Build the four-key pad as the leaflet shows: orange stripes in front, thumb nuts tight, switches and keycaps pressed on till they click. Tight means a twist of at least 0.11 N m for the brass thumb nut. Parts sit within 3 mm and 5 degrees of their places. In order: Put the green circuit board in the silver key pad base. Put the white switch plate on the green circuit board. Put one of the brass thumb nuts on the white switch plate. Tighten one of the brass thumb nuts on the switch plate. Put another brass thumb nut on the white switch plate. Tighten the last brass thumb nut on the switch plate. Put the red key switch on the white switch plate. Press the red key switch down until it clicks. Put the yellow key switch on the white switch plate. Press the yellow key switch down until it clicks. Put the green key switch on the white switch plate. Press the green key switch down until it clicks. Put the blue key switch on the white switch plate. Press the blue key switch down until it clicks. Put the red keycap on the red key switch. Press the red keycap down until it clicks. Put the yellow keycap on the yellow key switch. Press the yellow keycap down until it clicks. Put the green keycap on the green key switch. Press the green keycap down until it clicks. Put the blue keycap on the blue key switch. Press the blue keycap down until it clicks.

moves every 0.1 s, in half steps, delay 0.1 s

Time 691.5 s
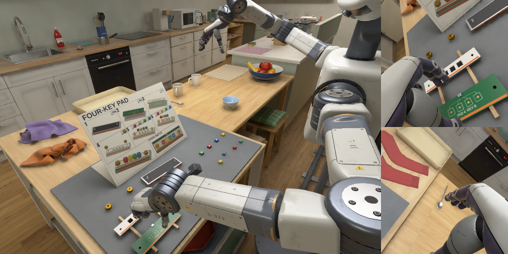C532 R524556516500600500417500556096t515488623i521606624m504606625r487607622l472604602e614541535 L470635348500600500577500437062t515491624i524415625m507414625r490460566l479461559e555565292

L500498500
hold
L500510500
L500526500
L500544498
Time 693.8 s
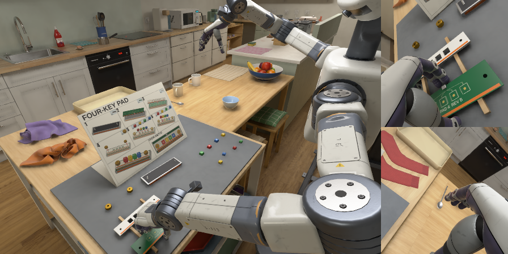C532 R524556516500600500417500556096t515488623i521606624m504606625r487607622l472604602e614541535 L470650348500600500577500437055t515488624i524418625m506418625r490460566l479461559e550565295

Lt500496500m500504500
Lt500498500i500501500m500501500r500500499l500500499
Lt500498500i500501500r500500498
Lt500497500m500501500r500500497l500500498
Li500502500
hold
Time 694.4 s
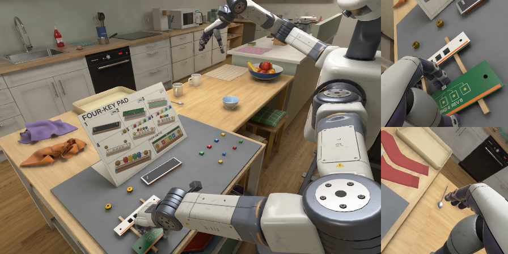C532 R524556516500600500417500556096t515488623i521606624m504606625r487607622l472604602e614541535 L470650348500600500577500437048t515485625i524422626m506422625r490460563l479461558e550565295

Lm500502500r500499499l500499499
Lt500497500i500502500
hold
L500498500
L500486500e507504495
L500472500e511504493
L500464500e513502493
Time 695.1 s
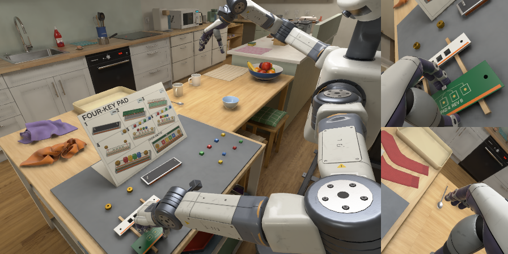C532 R524557516500600500417500556096t515488623i521606624m504606625r487607622l472604602e614541535 L470648348500600500577500437047t515485625i524423626m506422625r490459562l478460557e551565295

L500468500e509498495
L500480500e504500496
Le500500498
hold
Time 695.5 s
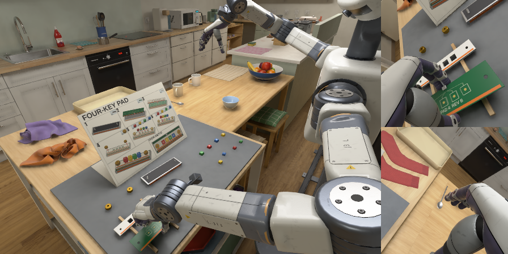C532 R524556516500600500417500556096t515488623i521606624m504606625r487607622l472604602e614541535 L470643348500600500577500437047t515485625i524423626m506422625r490459562l478460557e553565293

hold
L498488514
L497476530
L491478557500502500500
L489488579500504498500
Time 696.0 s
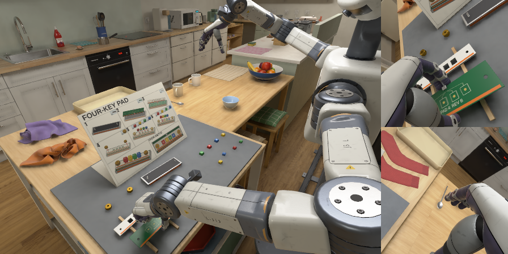C532 R524556516500600500417500556096t515488623i521606624m504606625r487607622l472604602e614541535 L469641351500600500577500437047t515485625i524423626m506422625r490459562l478460557e553565294

L486496599500506498500
L486498607500506500500
L485500609500506500500
L485500609500506500500
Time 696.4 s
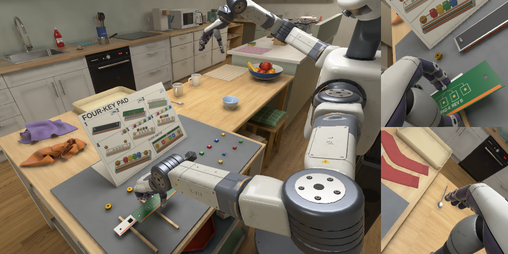C532 R524556516500600500417500556096t515488623i521606624m504606625r487607622l472604602e614541535 L467639370501600500575500434047t515485625i524423626m506422625r490459562l478460557e542566300

L485500611500506500500
L485500609500506502500
L485500609e436502565
L486498607502504500500
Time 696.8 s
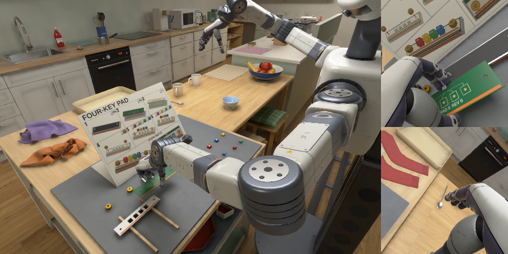C532 R524556516500600500417500556096t515488623i521606624m504606625r487607622l472604602e614541535 L464639392501600500572499431047t515485625i524423626m506422625r490459562l478460557e528568311

L486498601500506500500
L490500589500506500500
L492500570
L494500548
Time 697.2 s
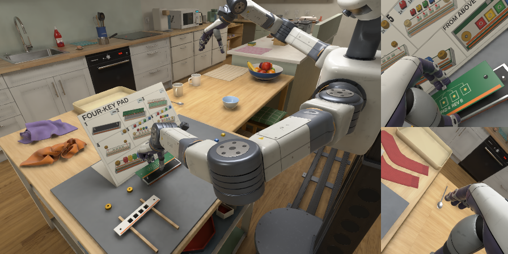C532 R524556516500600500417500556096t515488623i521606624m504606625r487607622l472604602e614541535 L461639413501600500570499428047t515485625i524423626m506422625r490459562l478460557e517569326

L497500524
hold
hold
L500500500
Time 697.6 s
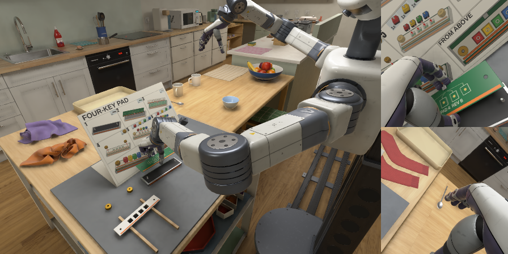C532 R524556516500600500417500556096t515488623i521606624m504606625r487607622l472604602e614541535 L461639419500600500570500428047t515485625i524423626m506422625r490459562l478460557e514570331

L500500500500502500500t501497499
hold
hold
hold
L511510489
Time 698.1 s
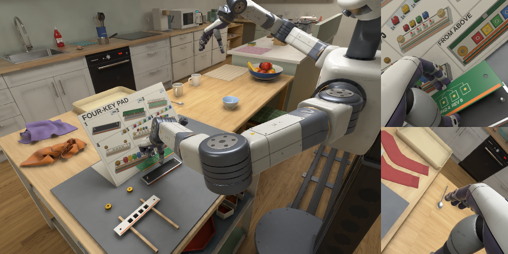C532 R524556516500600500417500556096t515488623i521606624m504606625r487607622l472604602e614541535 L461639419500600500569500428047t516485624i524423626m506422625r490459562l478460557e514570331

L521518476500498500500
L526522471
L521520476
L514520485
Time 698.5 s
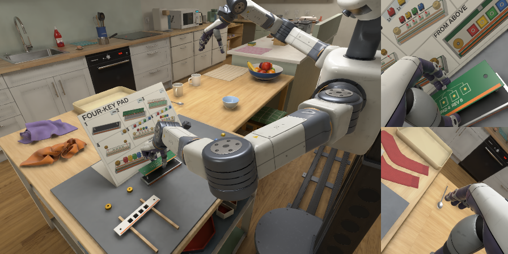C532 R524556516500600500417500556096t515488623i521606624m504606625r487607622l472604602e614541535 L464642416500600500570500428047t516485624i524423626m506422625r490459562l478460557e516570327

L505518495
L500514500
L500514500
L500514500
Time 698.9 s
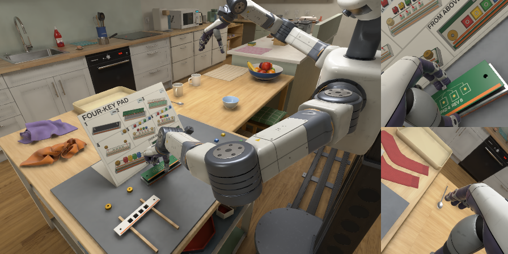C532 R524556516500600500417500556096t515488623i521606624m504606625r487607622l472604602e614541535 L466646414500600500570500428047t516485624i524423626m506422625r490459562l478460557e517571326

L500514500
Lt500499500i500501500m500501500
Lt500501500i500499500m500499500
Lt500503500i500496500m500496500
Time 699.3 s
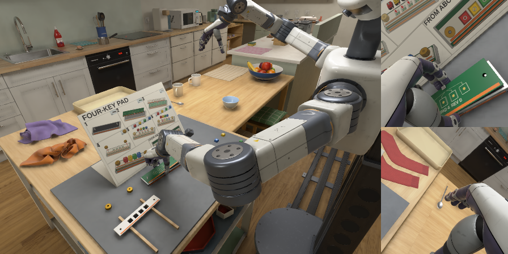C532 R524556516500600500417500556096t515488623i521606624m504606625r487607622l472604602e614541535 L466648414500600500570500428047t516485624i524423626m506422625r490459562l478460557e517572326

Lt500505500i500494500m500494500
Lt500504500
Lr500500502l500500501
Ll500500502
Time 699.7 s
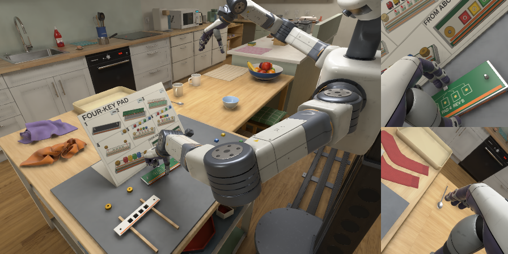C532 R524556516500600500417500556096t515488623i521606624m504606625r487607622l472604602e614541535 L466648414500600500570500428057t516489624i524417626m506417626r490459562l478460557e517572326

Lr500500502
L500498500r500500502
L500496500
L500492500l501501501
L500492500
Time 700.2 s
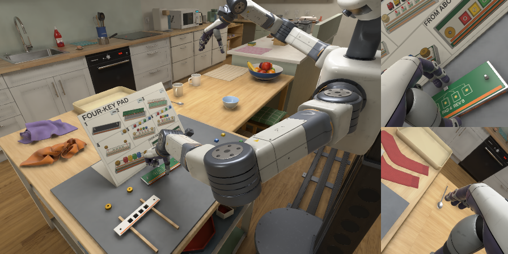C532 R524556516500600500417500556096t515488623i521606624m504606625r487607622l472604602e614541535 L466648414500600500570500428058t516490624i524417626m506417625r490459566l478460559e517572326

hold
hold
hold
L498480498e500488498
L497460492t499494501i500505500m500505500e505478489
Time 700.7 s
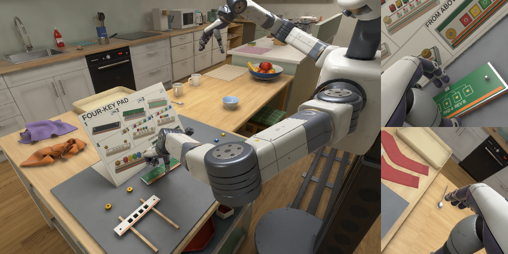C532 R524556516500600500417500556096t515488623i521606624m504606625r487607622l472604602e614541535 L466647414500600500570500428058t516490624i524417626m506417625r490459566l479461559e517572326

L492452467500498500500
L485460438500494500500t500495500m500505500
L478474411500494500500t500495499i499502499m500503499
L474490398500494500500t501483497i499509499m500509498r500500498l500500498
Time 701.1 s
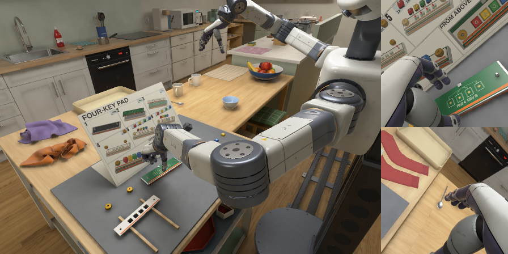C532 R524556516500600500417500556096t515488623i521606624m504606625r487607622l472604602e614541535 L464639407500600500571500429049t515485625i524421626m506421626r490459566l479461559e520568321

L472498392500492500500t500495499i500504499m500504499r500501500l500500499
L472500394500492500500t500504501i500499501m500499501l500500501
L472500394500492500500r500500501
L474502396500494500500
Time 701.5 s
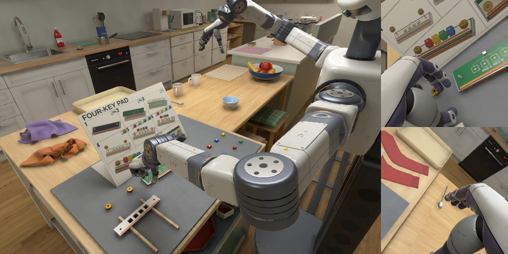C532 R524556516500600500417500556096t515488623i521606624m504606625r487607622l472604602e614541535 L458637386500600500574500433036t515477624i524426625m506426625r490460565l479461559e529568310

L475506402500494500500t500502500i500499500
L478514415500494500500
L484522444
L493528473
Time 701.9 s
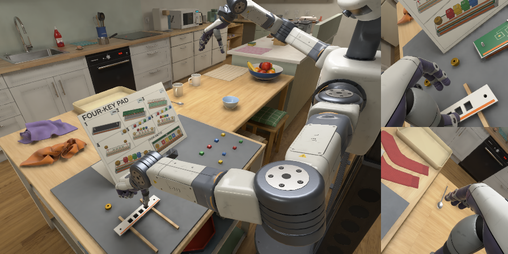C532 R524556516500600500417500556096t515488623i521606624m504606625r487607622l472604602e614541535 L453638366500600500577500436046t515484625i523423626m506423626r490460566l478461560e535567305

L497520492
L500510498
hold
hold
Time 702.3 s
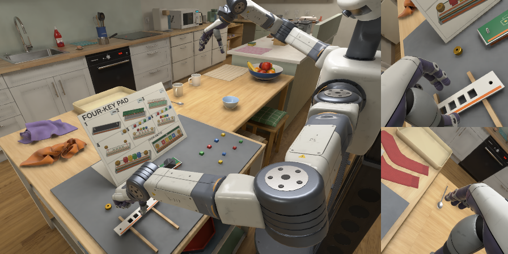C532 R524556516500600500417500556096t515488623i521606624m504606625r487607622l472604602e614541535 L452642363500600500578500437046t515484625i523423626m506423626r490460566l478461560e535568305

hold
L500516500
L502532500
L502538500
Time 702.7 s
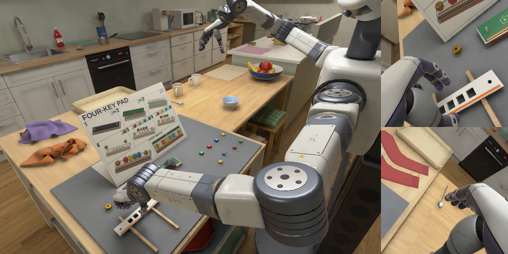C532 R524556516500600500417500556096t515488623i521606624m504606625r487607622l472604602e614541535 L452644363500600500578500437046t515484625i523423626m506423626r490460566l478461560e535568305

L500532500
L500520500
hold
hold
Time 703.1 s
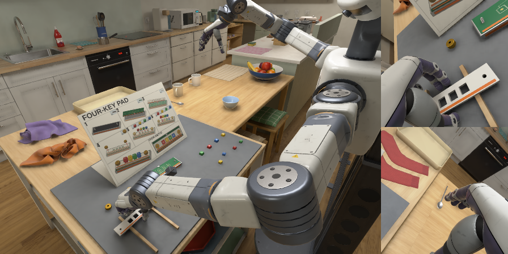C532 R524556516500600500417500556096t515488623i521606624m504606625r487607622l472604602e614541535 L452650363500600500578500437046t515484625i523423626m506423626r490460566l478461560e533569306

Lt500494500i500506500m500506500
hold
Li500506500m500506500
Lt500495500i500506500m500506500
Lt500496500i500506500m500506500
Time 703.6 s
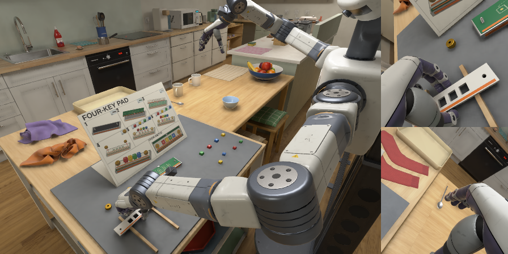C532 R524556516500600500417500556096t515488623i521606624m504606625r487607622l472604602e614541535 L452650363500600500578500437035t515479625i523428626m506429626r490460566l478461560e533569306

Lt500499500i500507500m500506500
Lt500496499i500502499m500502499l500500499
Lt500492498i500502499m500502498r500500498l501500497
Lr500500497
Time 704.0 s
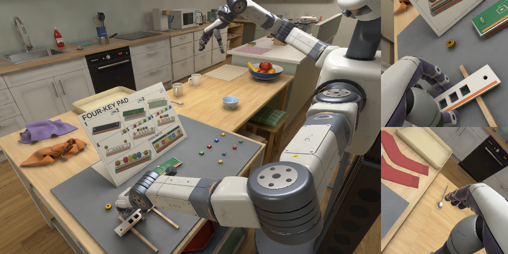C532 R524556516500600500417500556096t515488623i521606624m504606625r487607622l472604602e614541535 L452650363500600500578500437031t515479625i524433626m506433626r490460566l478461560e533569306

Lt501491498i500504499m500504499r500500497
Lt501493499r500500497l500500497
hold
Li499505499r500500497
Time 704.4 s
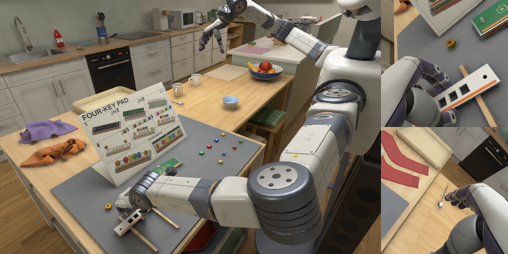C532 R524556516500600500417500556096t515488623i521606624m504606625r487607622l472604602e614541535 L452650363500600500578500437030t515477624i524432626m507432626r490460563l479461557e533569306

Lr500499498l500499498
L500492502
L500478502
L500466500
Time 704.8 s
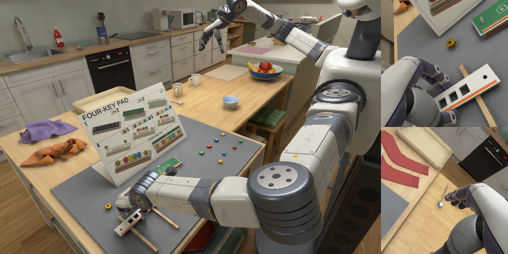C532 R524556516500600500417500556096t515488623i521606624m504606625r487607622l472604602e614541535 L452650363500600500578500437030t515478624i524433625m507432626r490459560l478460554e534569306

L500466500
L500474500
hold
hold
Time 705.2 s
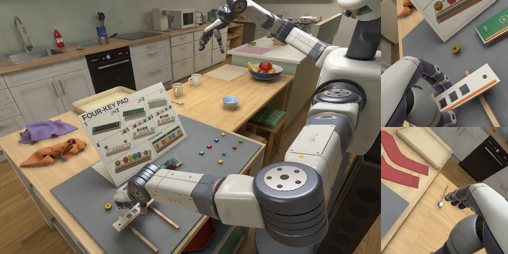C532 R524556516500600500417500556096t515488623i521606624m504606625r487607622l472604602e614541535 L452643363500600500578500437030t515478624i524433625m507432626r490459560l478460554e535568305

hold
L503492512
L507484529
L512484554500504500500
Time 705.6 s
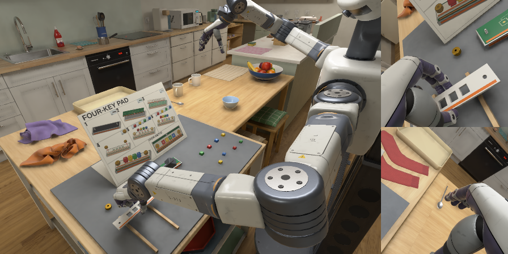C532 R524556516500600500417500556096t515488623i521606624m504606625r487607622l472604602e614541535 L452642364500600500578500437030t515478624i524433625m507432626r490459560l478460554e535568305

L518492575500506500500
L520496591500506500500
L521498597500506500500e464500532
L522500601500506500500e459496538
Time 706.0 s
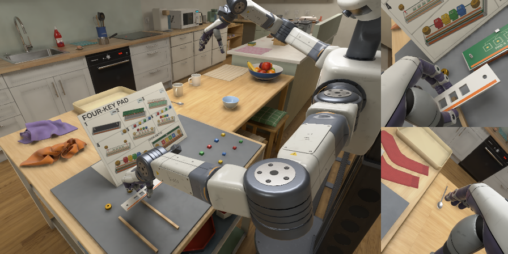C532 R524556516500600500417500556096t515488623i521606624m504606625r487607622l472604602e614541535 L456640380500600500575500434030t515478624i524433625m507432626r490459560l478460554e532568308

L522500601500506500500
L522500601500508500500
L523500599500508500500
L522504591500506500500
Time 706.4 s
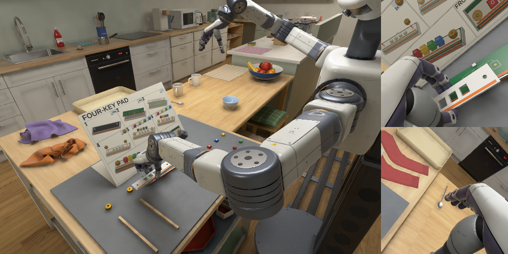C532 R524556516500600500417500556096t515488623i521606624m504606625r487607622l472604602e614541535 L461640400500600500572500430030t515478624i524433625m507432626r490459560l478460554e524568317

L517506578500504500500
L512512554500504500500
L508516531
L503514512
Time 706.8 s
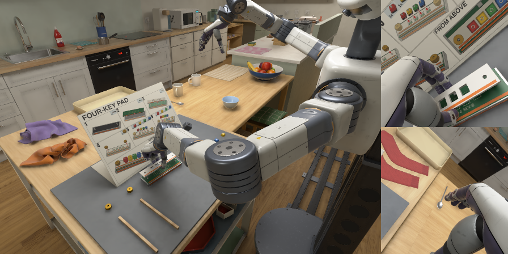C532 R524556516500600500417500556096t515488623i521606624m504606625r487607622l472604602e614541535 L464642415500600500570500428030t515478624i524433625m507432626r490459560l478460554e517570326

hold
L500500500
hold
hold
L505502495
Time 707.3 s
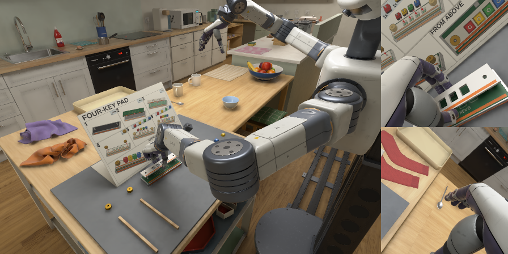C532 R524556516500600500417500556096t515488623i521606624m504606625r487607622l472604602e614541535 L464643416500600500569500428030t515478624i524433625m507432626r490459560l478460554e516571327

L507506491500502500500
L507510493
L502510496
L500510500
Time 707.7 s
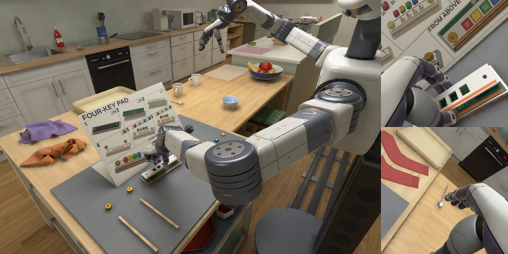C532 R524556516500600500417500556096t515488623i521606624m504606625r487607622l472604602e614541535 L466645414500600500569500427030t515478624i524433625m507432626r490459560l478460554e517571326

L500510500
L500510500
L500508500t501494499i500502500m500503499r500499499
Lt500498500i500501500m500501500r500500499
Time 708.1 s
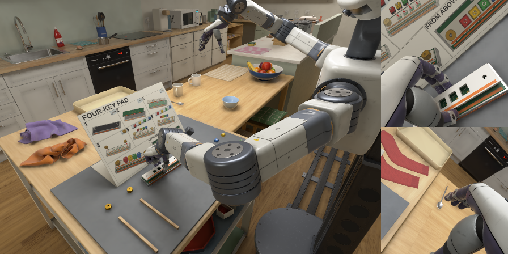C532 R524556516500600500417500556096t515488623i521606624m504606625r487607622l472604602e614541535 L466647414500600500569500427030t515478624i524433625m506432626r490459560l478460554e517571326

L500502500t500501500i500499500m500499500r500501500
Lt500503500i500497500m500496500r500501501
Lt500505500i500494500m500494500
Lt500505500i500491500m500491500r500500502l500500502
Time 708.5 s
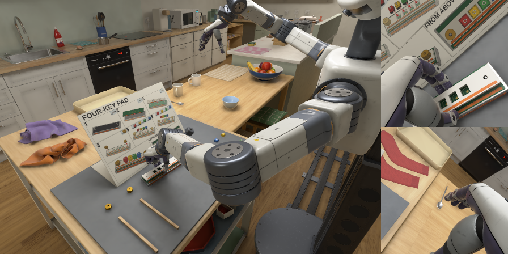C532 R524556516500600500417500556096t515488623i521606624m504606625r487607622l472604602e614541535 L466647414500600500569500427034t515480625i524431626m506431625r490460560l478460553e517572326

Lt500502500i499492500m500492500r500500504
Lt500499500m500494500r500500504
Li500500499m500499500r500500504l500500502
L500498500i500502500m500502500
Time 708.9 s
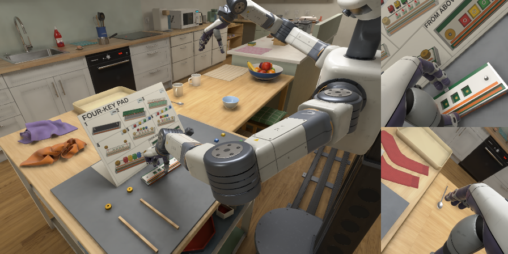C532 R524556516500600500417500556096t515488623i521606624m504606625r487607622l472604602e614541535 L466647414500600500569500427045t515483625i523422626m506422625r490460564l478460555e517572326

L500496500r500500502l500500502e498490502
L500492500l500500502e500490498
L500492500
L500494500l501501502
